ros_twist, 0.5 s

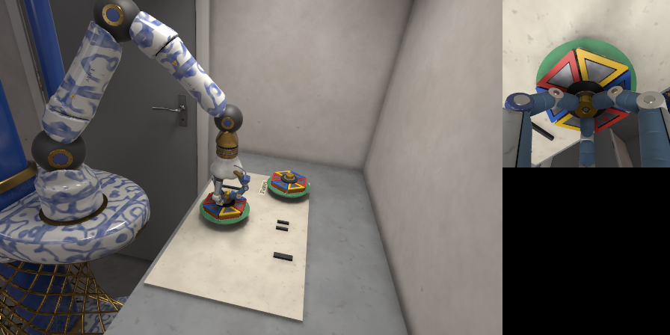R 432 163 68, 0 0 -100, -94 -34 0, 20, tips 0 -18 131, 17 7 131, -15 10 131. Base. Camera 624 -524 561, -15 87 -47, 97 21 8

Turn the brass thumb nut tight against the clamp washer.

twist: {linear: {x: 0.000, y: 0.000, z: -0.002}, angular: {x: 0.00, y: 0.00, z: 0.10}}
gripper: {position: 0.021}
thumb: {thumb_x: 0.000, thumb_y: -0.028, thumb_z: 0.019}
index: {index_x: 0.044, index_y: 0.005, index_z: 0.028}
middle: {middle_x: -0.028, middle_y: 0.036, middle_z: 0.030}
cmd_vel: {linear: {x: 0.000, y: 0.000}, angular: {z: 0.000}}
